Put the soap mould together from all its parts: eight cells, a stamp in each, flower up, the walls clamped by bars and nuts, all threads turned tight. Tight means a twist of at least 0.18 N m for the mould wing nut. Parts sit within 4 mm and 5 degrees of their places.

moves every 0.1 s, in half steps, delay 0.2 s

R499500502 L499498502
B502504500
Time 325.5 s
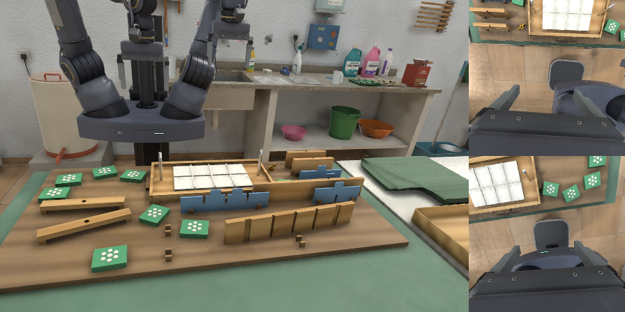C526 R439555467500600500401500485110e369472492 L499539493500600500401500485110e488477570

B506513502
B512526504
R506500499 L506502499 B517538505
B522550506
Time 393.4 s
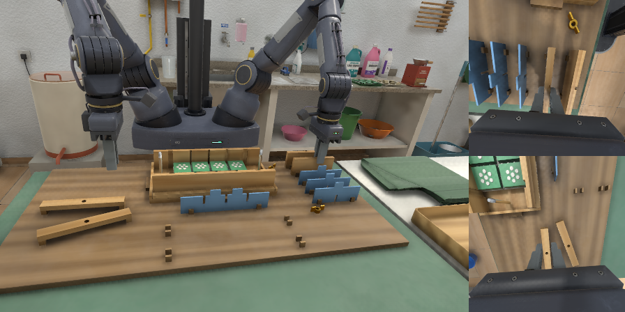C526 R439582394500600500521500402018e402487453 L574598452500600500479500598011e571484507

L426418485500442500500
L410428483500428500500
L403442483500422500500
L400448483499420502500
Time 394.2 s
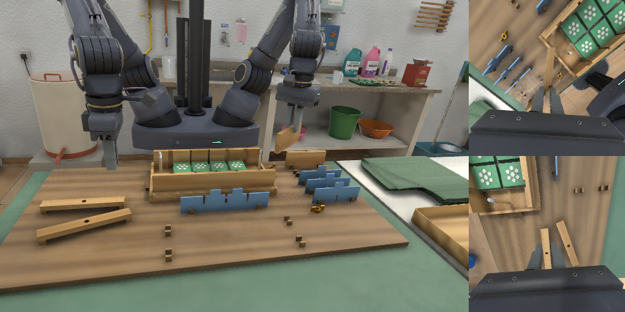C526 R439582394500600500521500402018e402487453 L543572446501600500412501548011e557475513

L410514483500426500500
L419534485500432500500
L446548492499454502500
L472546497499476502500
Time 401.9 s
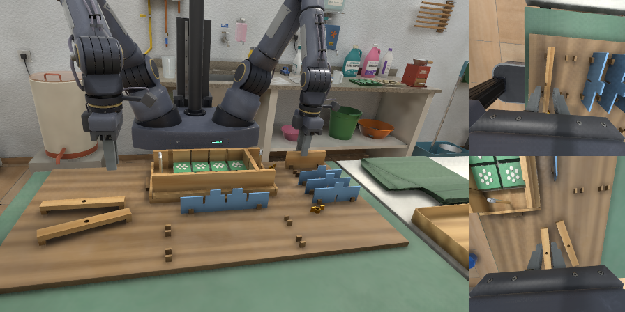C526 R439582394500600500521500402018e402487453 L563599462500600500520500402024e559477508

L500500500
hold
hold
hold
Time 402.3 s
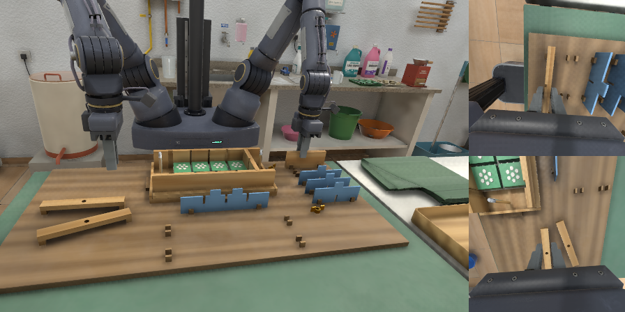C526 R439582394500600500521500402018e402487453 L563600462500600500520500402012e559477507

L499494502
L499474502
L494452501497502500500
L475434494497512500500
L449428485500524500500
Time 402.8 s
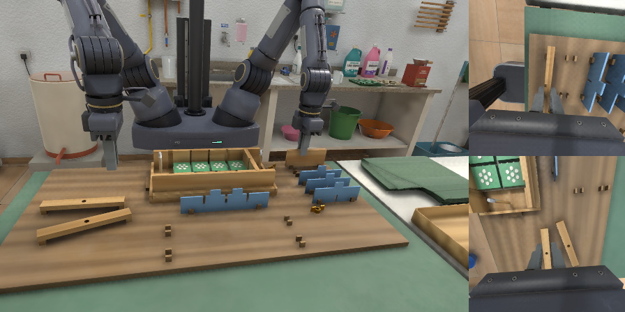C526 R439582394500600500521500402018e402487453 L563596462500600500520500402011e558476509

L417432474501538498500
L393442466500548500500
L377450461500554500500
L374456459502556501500
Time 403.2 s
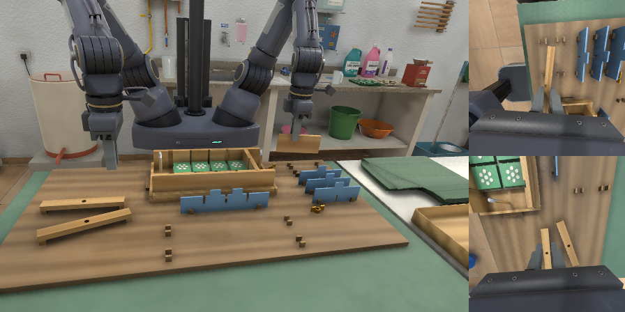C526 R439582394500600500520500402018e402487453 L551583458501600500500500400011e554473518

L369462458502558501500
L373468460500558503500e492508434
L369472458499560502500
L371476456499558502500
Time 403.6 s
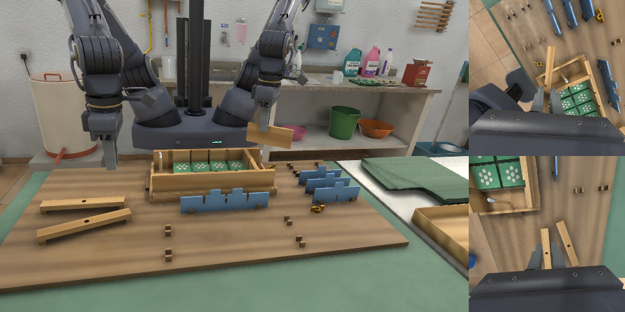C526 R439582394500600500521500402018e402487453 L525574450501600500462500408011e552473512

L369480458500558500500
L367484458500560500500
L367492458500560500500
L369502458499560502500
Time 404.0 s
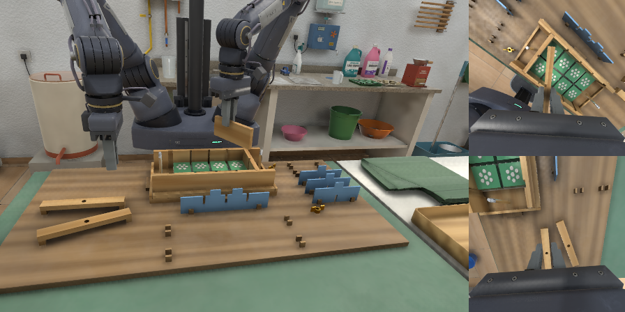C526 R439582394500600500521500402018e402487453 L498570441501600500427501431011e547476495

L374520459499558502500
L384536461499552502500e428552412
L422548474499536502500
L460548487499520502500
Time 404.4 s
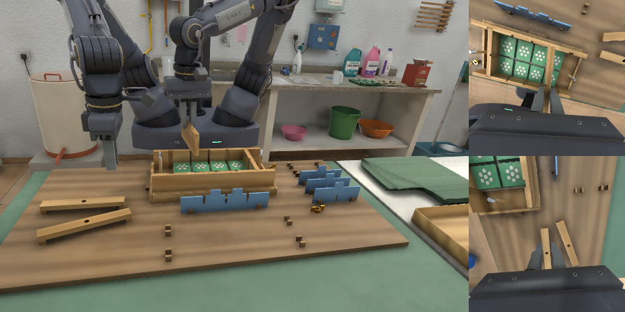C526 R439582394500600500521500402018e402487453 L472572432501600500406501467011e533482476

L488534496
L498516499
L503504502
L503500502
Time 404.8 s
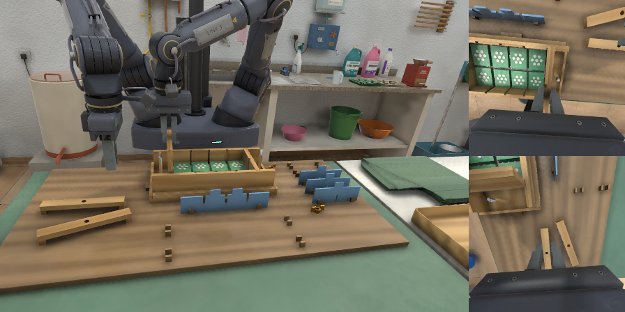C526 R438582394500600500521500402018e402487453 L463580429500600500402500480011e525489466

hold
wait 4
L503500502
hold
L503498502
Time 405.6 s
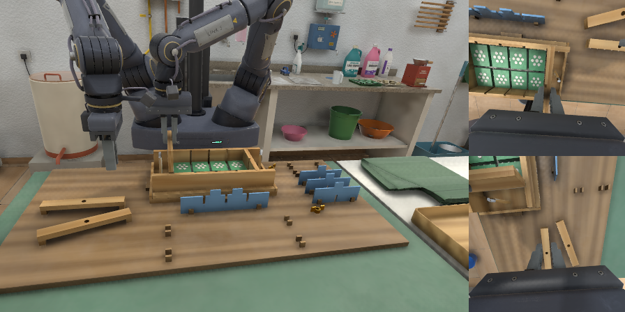C526 R438582394500600500521500402018e402487453 L463580429500600500402500479011e525489466

hold
L502498504
L502500504
L501502506
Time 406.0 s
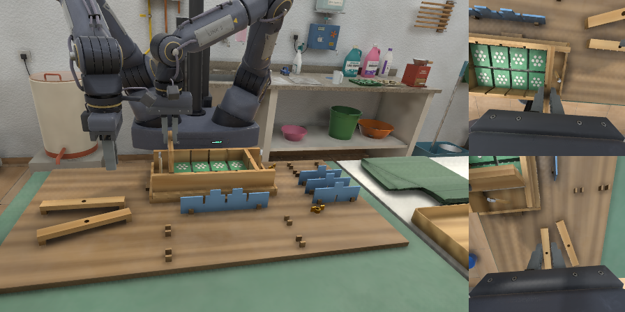C526 R438582394500600500521500402018e402487453 L464580429500600500402500479011e525489466

L501506506
L502508504
L503510502
L502510501
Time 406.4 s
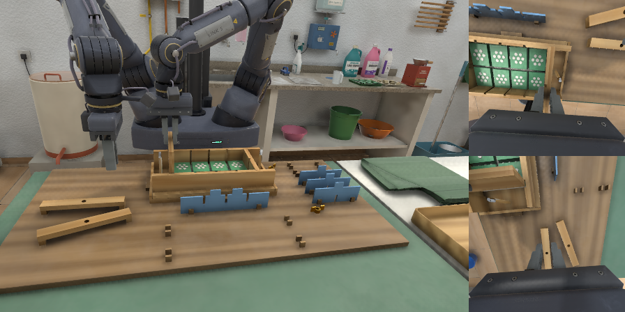C526 R438582394500600500521500402018e402487453 L464582430500600500402500479011e525489466

L500510503
L500510503
L500510503
L500512503
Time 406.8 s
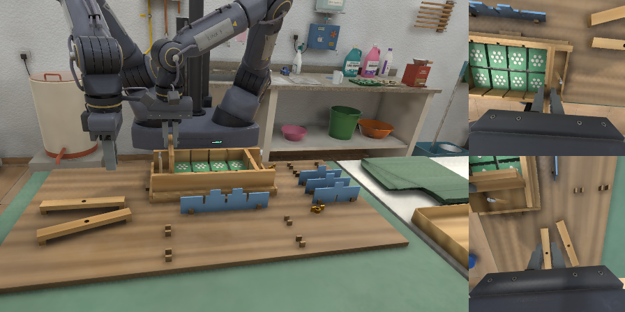C526 R438582394500600500521500402018e402487453 L464584430500600500402500479011e524490466

L500512503
L502510504
L503510502
L502510501
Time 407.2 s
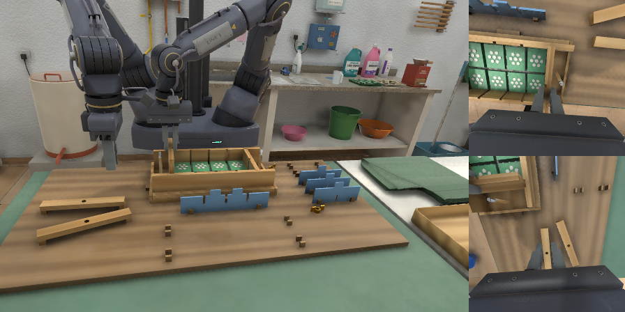C526 R438582394500600500521500402018e402487453 L464586430500600500402500479011e524491465

L502510501
L500510503
L500512503
L500512503
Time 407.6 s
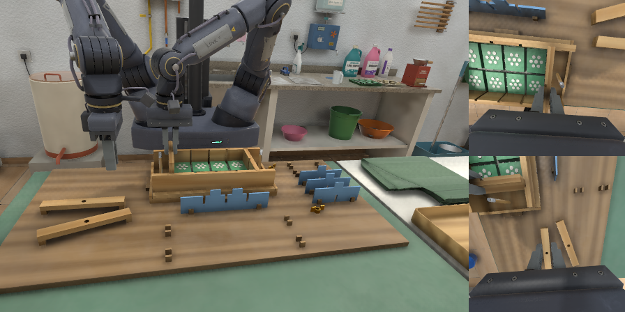C526 R438582394500600500521500402018e402487453 L464589430500600500402500479011e523492464

L502510501
L500510503
L500510503
L500510503
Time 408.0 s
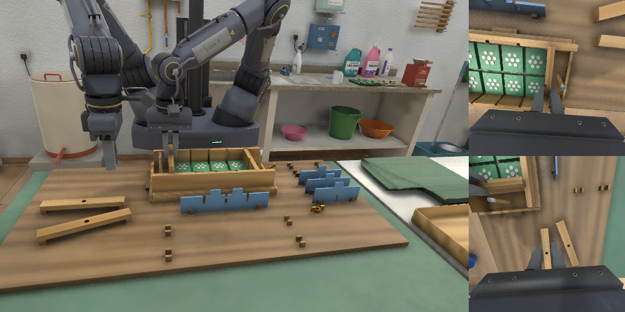C526 R438582394500600500521500402018e402487453 L464591430500600500402500479011e523493463

L503510502
L503510502
L502510501
L500510503
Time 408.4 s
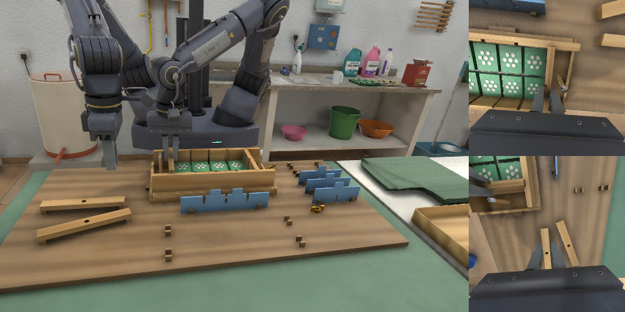C526 R438582394500600500521500402018e402487453 L464594430500600500402500479011e522493462

L500508503
hold
L502500501
hold
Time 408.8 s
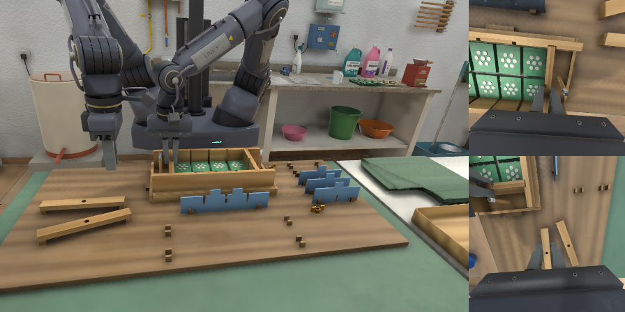C526 R438582394500600500521500402018e402487453 L464596430500600500402500479011e521494461

hold
L500500503500500500510
L500500503500500500509
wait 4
L502486501
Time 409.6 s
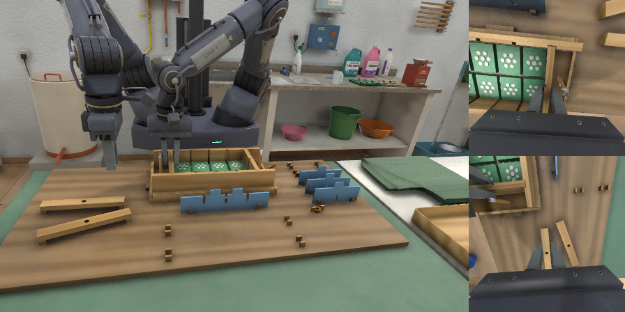C526 R438582394500600500521500402018e402487453 L464596430500600500402500479020e521494461

L502466501e514492508
R513498502 L520450500500494500500
R535498506 L551448495500480500500
R570500507 L584458490500466500497
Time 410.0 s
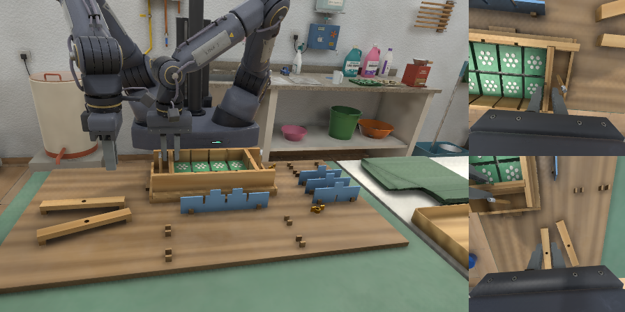C526 R439582394500600500520500402018e402487453 L465591430500600500402500478020e524492463

R604502510 L614468485500454500500
R626504511 L628480483500446500500
R633504512 L632486483500444500500
R635506513 L633492482500444500500e561488538
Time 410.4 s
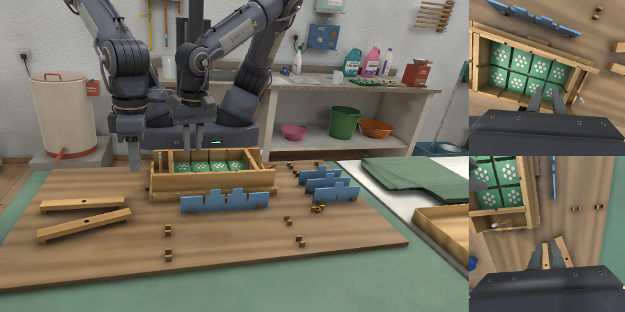C526 R454582395500600500521500402018e408488450 L482584427500600500411500455020e533487470

R635508513 L633494482500446500500e557492535
R633514512 L633498482501446498500e549496531
R632518511 L633500482500444497500e541498528
R609524511 L630502482498444499500
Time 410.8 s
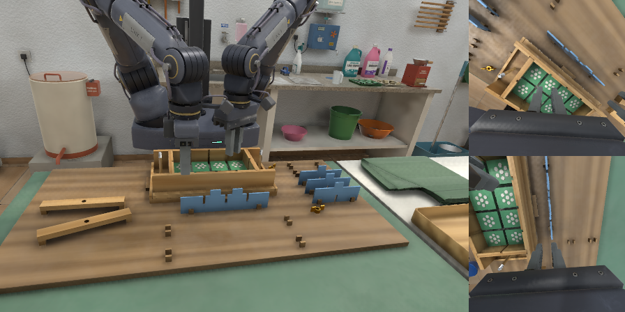C526 R485584397499600500520500402018e429494441 L513583422499600500439500421017e548484480

R578526508 L633502482498444499500
R541524505 L630506482500446500500
R514516501 L628508483500446500500
R503510502 L630512482500444500500
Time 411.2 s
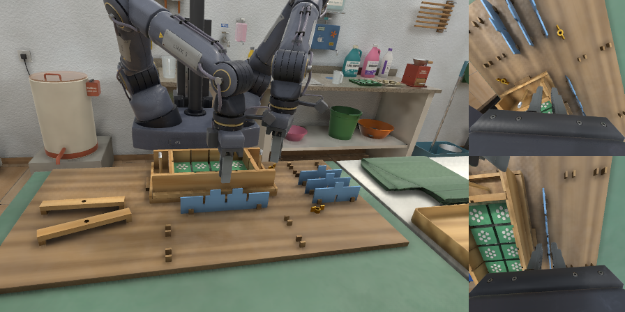C526 R503589398499600500520500402018e442501438 L540584418500600500474500403017e555484484

R497504500 L625516483501446498500
L605520486501454498500
R497502500 L578524488498466499500
L542522494498482499500
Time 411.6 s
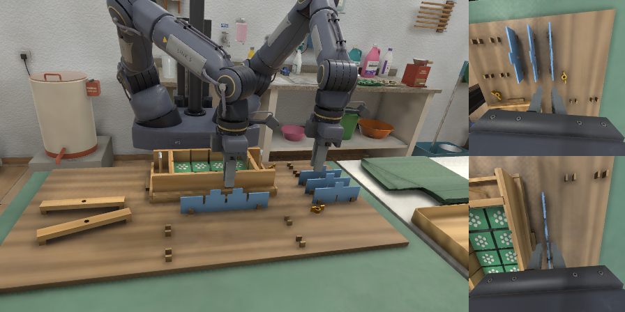C526 R503591398500600500520500402018e443502438 L565587414499600501512501401017e561489482

L517514498
L502508501
L499504502
L498502503
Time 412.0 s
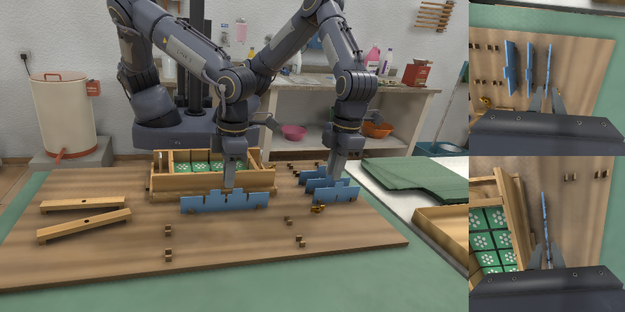C526 R503591398500600500521500402018e443502438 L571591413500600500520500402017e562491480

hold
hold
L497498500
hold
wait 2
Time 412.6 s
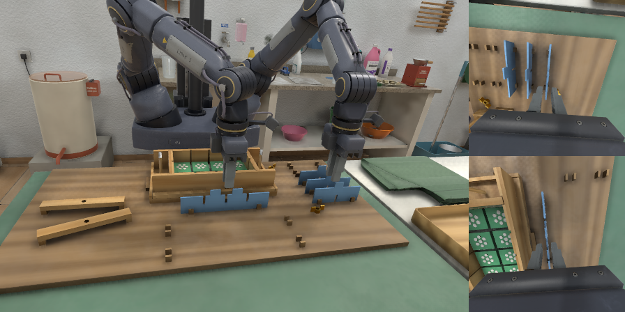C526 R503591398500600500521500402018e443502438 L571591413500600500520500402017e562491480

R496498502 L494498501
Le506504499
R494498501
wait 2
R497506500
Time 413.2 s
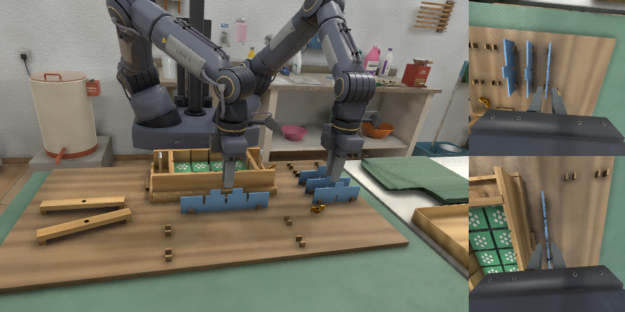C526 R503591398500600500521500402018e442502438 L571591413500600500519500402017e563492480

R497516500
R496528502
R496536502
R499536502
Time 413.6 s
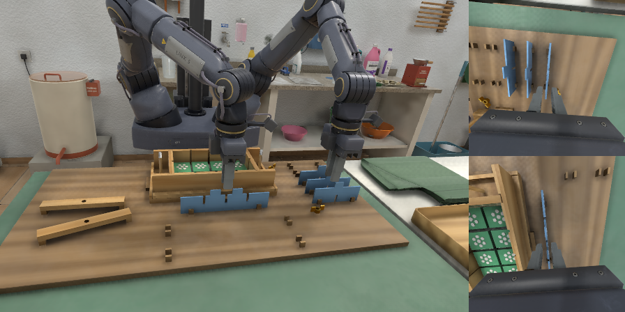C526 R503593398500600500521500402018e443502438 L571591413500600500520500402017e563492480

R499530502
R499520502
R496514502500500500483
hold
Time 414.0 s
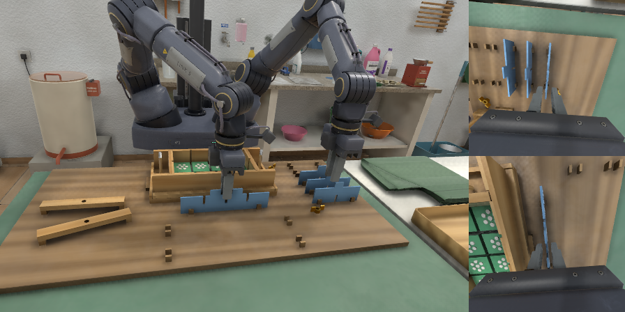C526 R503600398500600500521500402018e444505436 L571591413500600500520500402017e563492480

R499500502
hold
R499494502
R499474502
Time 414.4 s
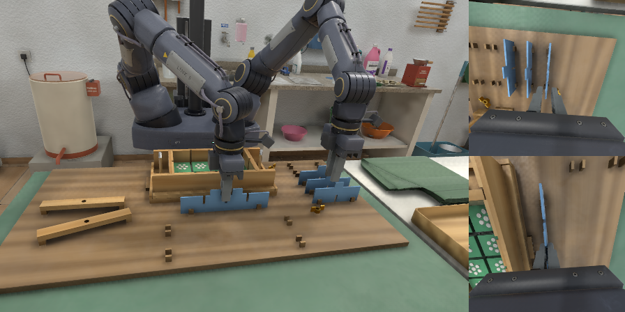C526 R502602398499600500521500402004e444506435 L571591413500600500520500402017e563492480

R497448508
R490420530
R480404557
R471406586
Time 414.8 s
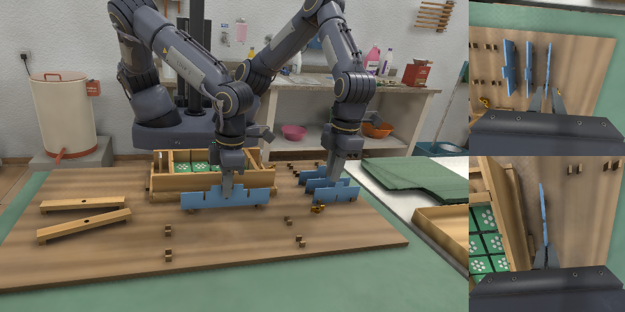C526 R502597398500600500520500402003e443504437 L571591413500600500520500402017e563492480

R464422605
R461450616
R462478611
R471510583
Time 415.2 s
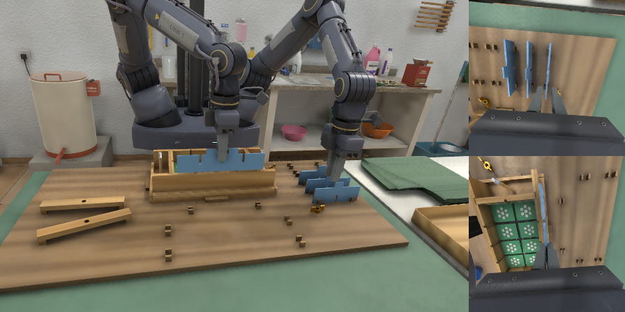C526 R498580414500600499521499402003e434489448 L571591413500600500520500402017e563492480

R483532547
R492532517
R496518505
hold
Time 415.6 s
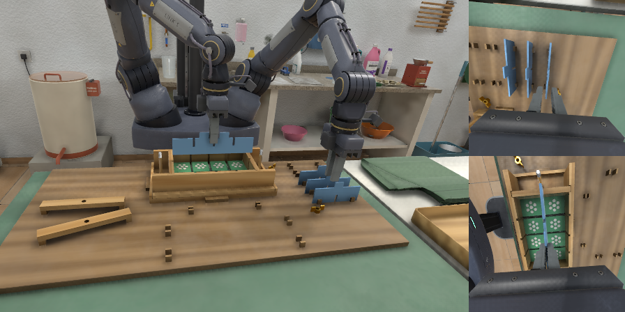C526 R492581431499600500521500402003e429483455 L571591413500600500520500402017e563492479

hold
hold
R499480494
R502462481
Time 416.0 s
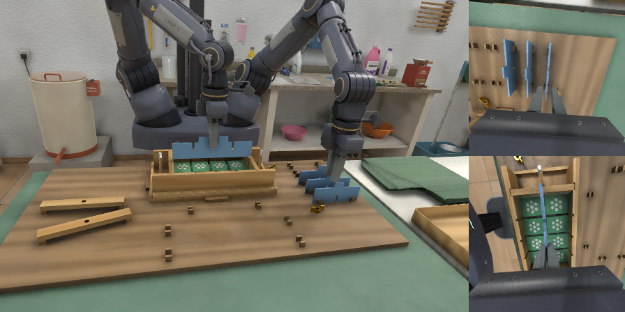C526 R492582431500600500521500402003e429483455 L571591413500600500520500402017e563492480

R509458447
R517472413
R519506394
R517544396
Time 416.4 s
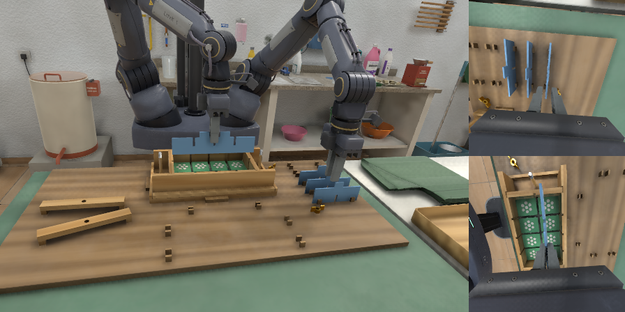C526 R494575421500600500521500402003e430485452 L571591413500600500520500402017e563492480

R514580421
R509598447
R505586476
R500564493
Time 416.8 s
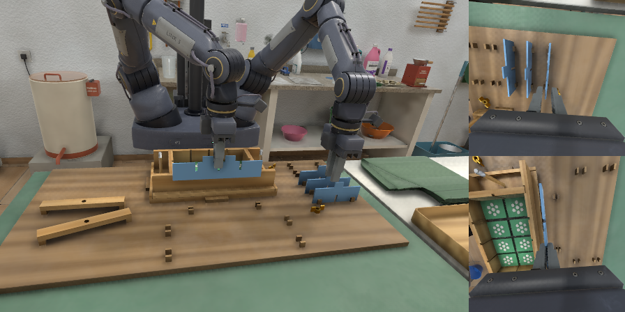C526 R497586404499600501521501402003e436493443 L571592413500600500520500402017e563492480

R499532502e501518486
hold
hold
hold
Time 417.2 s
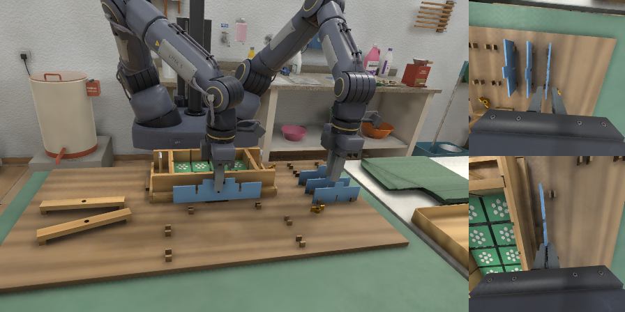C526 R497598402499600500520500402003e439500438 L571591413500600500520500402017e563492480

R499498502500500500508
R499502502
R499508502
R498510503
R498510503
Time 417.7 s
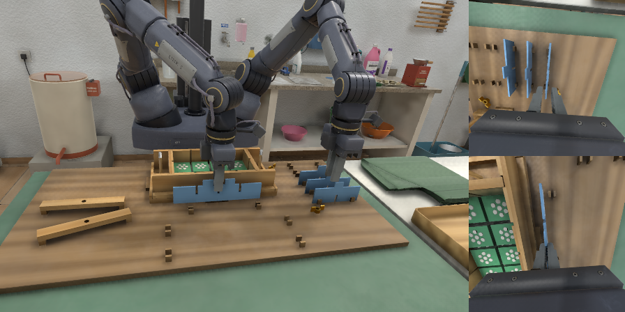C526 R497598402500600500520500402003e439501438 L571591413500600500520500402017e563492480

R499510502
R499512502
R499510502
R497508500
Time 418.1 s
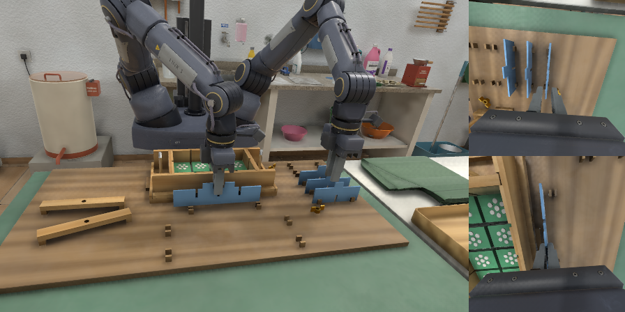C526 R498601402499600500521500402004e440502437 L571591413500600500520500402017e563492480

R497504500
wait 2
R499502502500500500510
R498502503500500500508
hold
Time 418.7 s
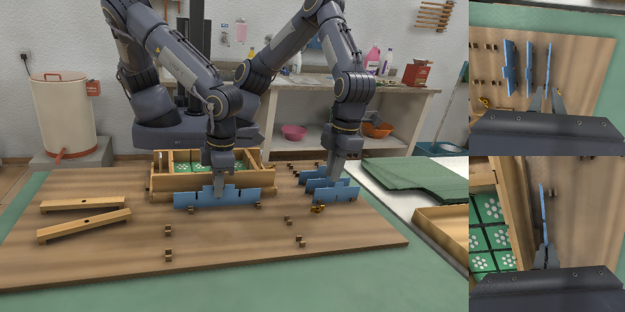C526 R498602402500600500520500402004e440502437 L571591413500600500520500402017e563492480

hold
hold
R497498500
R500498500
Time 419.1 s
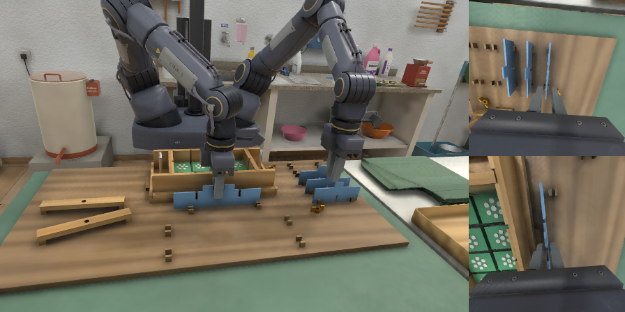C526 R497603402499600500521500402012e440503437 L571591413500600500520500402017e563492480

R500496500
R503496502
hold
R500496503500500500488
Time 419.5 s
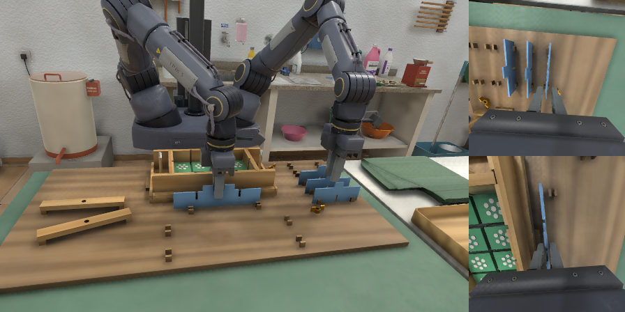C526 R498602402499600500520500402012e440503437 L571591413500600500520500402017e563492480

hold
R499498502
hold
hold
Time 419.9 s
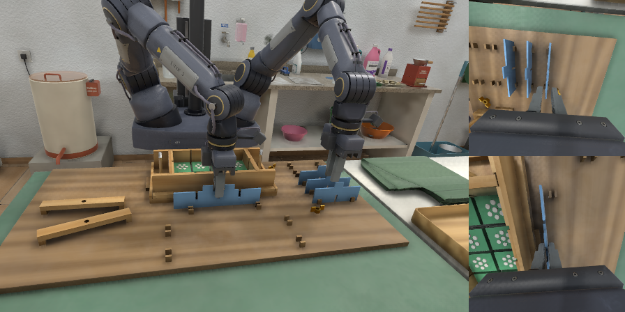C526 R498602402499600500520500402004e440503437 L571591413500600500520500402017e563492480

hold
R499488502
R499470502
R498438509
R495408521
R489400544
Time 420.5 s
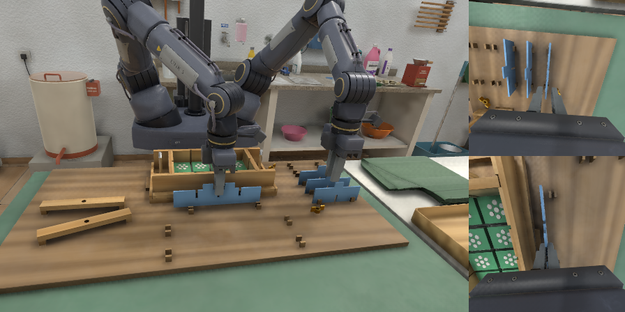C526 R498600402499600500520500402003e440502437 L571592413500600500520500402017e563492480

R481412573
R477438598
R475470611500500500500
R477500598
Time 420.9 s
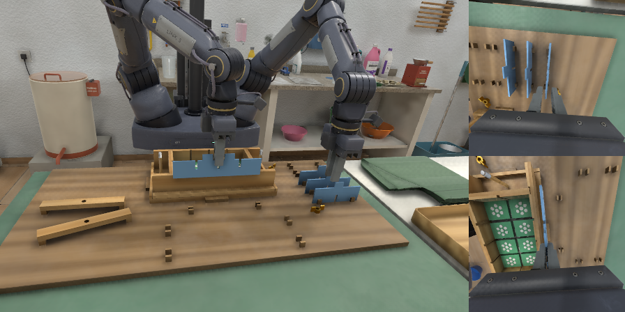C526 R496580413500600500521500402003e432487449 L571591413500600500520500402017e563492480

R483520567
R491524536
R496518515
R498508506
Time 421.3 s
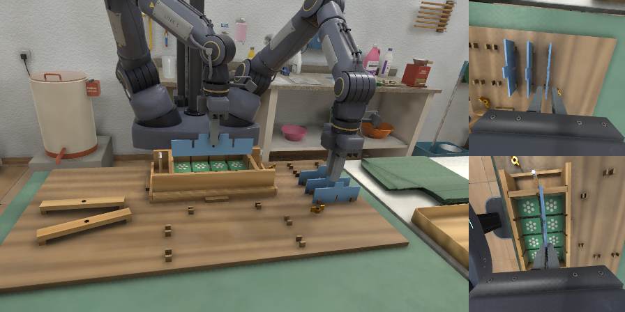C526 R492580429500600499520499402003e429483455 L571591413500600500520500402017e563492480

hold
hold
hold
R497500500
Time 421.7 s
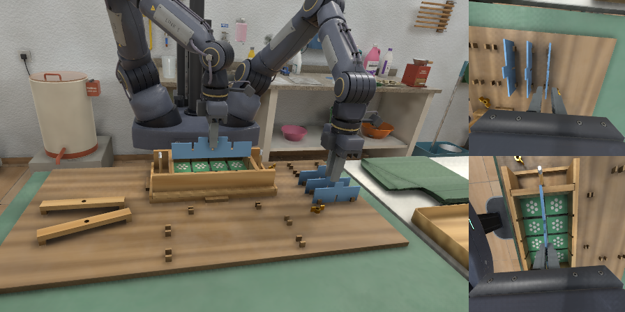C526 R492582431500600500520500402003e429483455 L571591413500600500520500402017e563492480

R498502499
R497506500501500498500
R499508502
R499510502
R499512502
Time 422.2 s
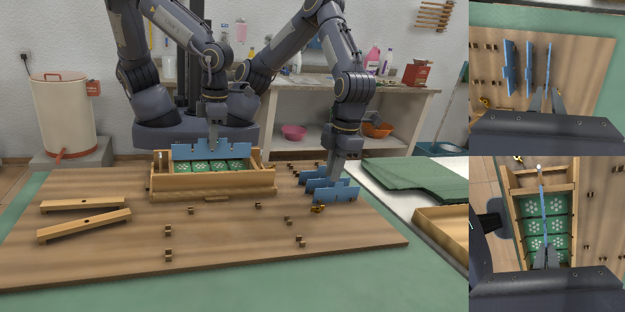C526 R492583431500600501520500402003e429483454 L571591413500600500520500402017e563492480

R499512502
R499510502
R497510500
R497510500
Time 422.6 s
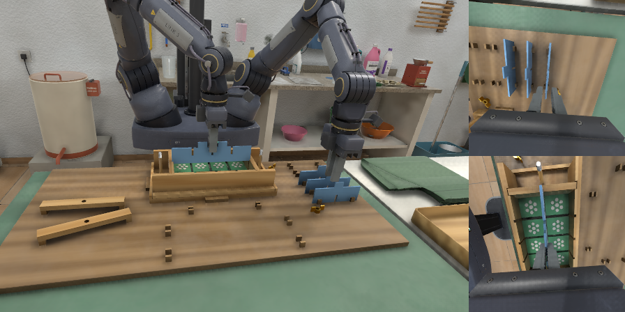C526 R492586431500600501520500402003e430484453 L571591413500600500520500402017e563492480

R499512502
R499512502
R499512502
R499510502
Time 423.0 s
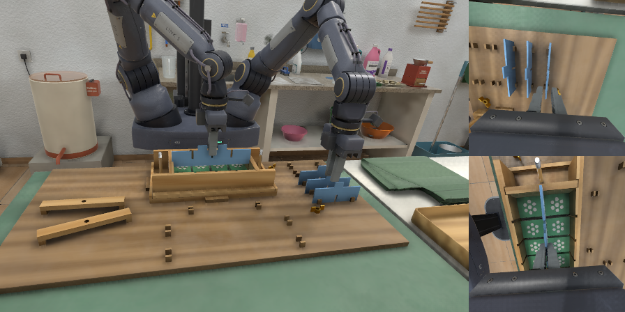C526 R492588431500600500520500402003e431485452 L571591413500600500520500402017e563492480

R499510502
R498510503
R496512502
R497512500
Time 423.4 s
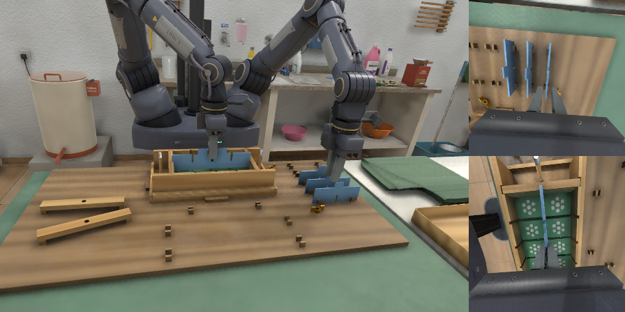C526 R492591431500600500520500402003e432486451 L571591413500600500520500402017e563492480

R499512502
R499510502
R499510502
R497510500
